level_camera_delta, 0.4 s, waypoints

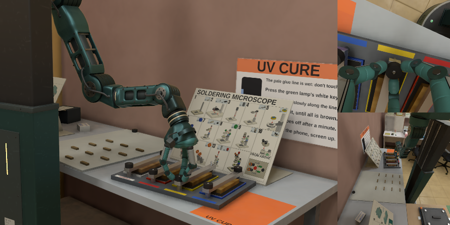R 43 405 1193, 0 100 0, -64 0 77, 26, tips 0 -21 153, 19 11 152, -18 11 152. Base. Camera 467, 0 18 98, 100 -2 0

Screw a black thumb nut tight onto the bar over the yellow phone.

R500501500500545500481t500514494i483491491m517491491 B500500500
